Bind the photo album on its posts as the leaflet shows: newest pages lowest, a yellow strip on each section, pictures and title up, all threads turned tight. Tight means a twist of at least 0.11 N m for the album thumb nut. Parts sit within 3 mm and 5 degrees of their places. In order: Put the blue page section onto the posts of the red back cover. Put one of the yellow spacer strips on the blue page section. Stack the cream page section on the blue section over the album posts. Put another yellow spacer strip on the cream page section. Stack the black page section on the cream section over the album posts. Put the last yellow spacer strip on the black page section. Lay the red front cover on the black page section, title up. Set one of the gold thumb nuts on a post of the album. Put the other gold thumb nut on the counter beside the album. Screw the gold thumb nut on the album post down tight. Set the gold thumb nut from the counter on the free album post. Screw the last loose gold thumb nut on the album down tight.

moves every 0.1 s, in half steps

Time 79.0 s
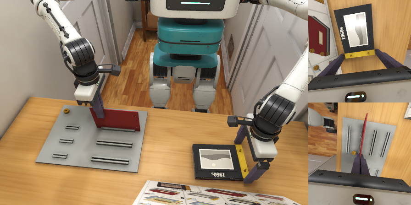C549 R452648365500600500488500401002e412566427 L571665329500600500504500600128e615567382

R502458499502502499500 L500496500
R508448498507516491500 L500476500
R515446498512532486500 L496454500499502503500
R521456497517544481500 L472438500495514508500
R525468495519550477500 L445432502490526511500
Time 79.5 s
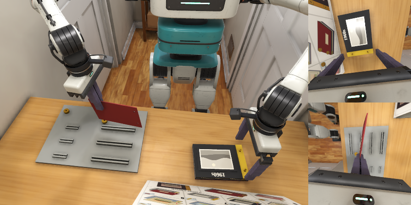C549 R454635364510599507468510406002e413563426 L569656329497600498508502600128e617563384

R525474495521552476500e507498491 L420438503486538515500
R526474494519554477500e502498499 L407448504482546520500
R527472491518554475500e498502501 L401454505481550523500
R525474492518552475500e494508506 L399452506481550523500
R524474490518552475500e493504509 L399452506481548523500
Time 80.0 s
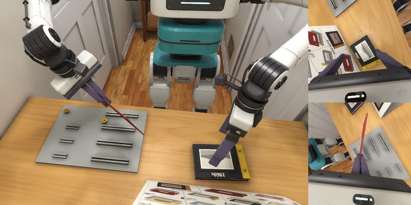C549 R462628362538592512432536437002e413564425 L544641330476596487546523586128e617558385

R525472487518552475500e491506512 L400452508481548523500
R525470487520552474500e489508516 L400452508481550523500
R525472487521552476500 L398452509481550523500
R522472487519552477500 L399450511481548523500
R521474488517548478500 L400450513481548523500
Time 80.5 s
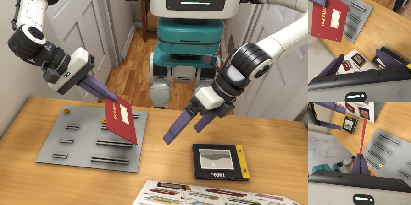C549 R468620358561579503422561484002e410566430 L516628332451586488572548550128e612562383

R517478490514540480500 L402450512481548523500
R512484493510528485500 L402452512480548521500
R507492496505514492500 L407454511482546520500
L415456513483544519500
R500500500 L432464510485536518500
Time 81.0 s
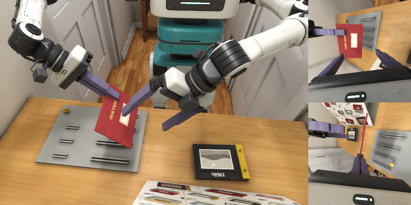C549 R471616357569572494428570506002e408567434 L490614336433574501574567507128e596570380

L447474508488526514500
R500500500500500500500 L465492504493514509500
L479506501
L488510500
L491510501
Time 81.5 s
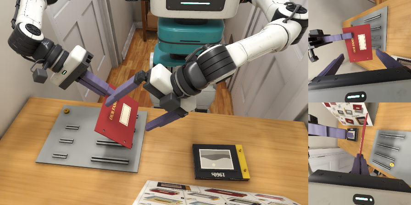C549 R471616357569572494428570506002e408567434 L481612337428569506569572494128e588573380

hold
hold
hold
L488512500
L476524503
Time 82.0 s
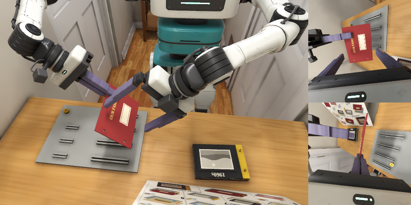C549 R471616357569572494428569506002e408567434 L480614337428569506569572494128e586573380

L472528503
L475524501
L479520503
L480518502
hold
